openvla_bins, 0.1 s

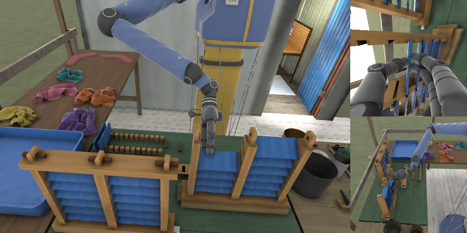R 129 128 804, -5 95 -32, 1 32 95, 2, tips 0 -12 175, 15 13 178, -15 13 178. Base. Camera 1613, 4 -80 -59

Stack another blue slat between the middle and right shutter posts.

128 128 128 128 128 128 0 128 128 128 128 128 128 128 128 128 128 128 128
